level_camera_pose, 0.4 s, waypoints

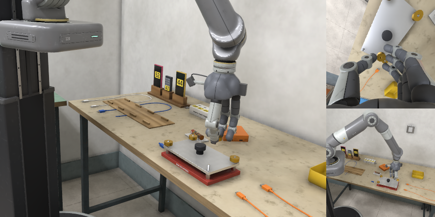R 170 335 874, 0 100 0, 47 0 88, 23, tips 0 -22 175, 30 16 177, 0 24 178, -30 16 177. Base. Camera 458, 2 30 96, 100 -5 0
R543584469500600500547500588023t500500500i500500500m500500500r500500500 B500500500

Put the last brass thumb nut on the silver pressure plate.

R540584461500600500477500597009t500504498i500501500m500493498r500501500
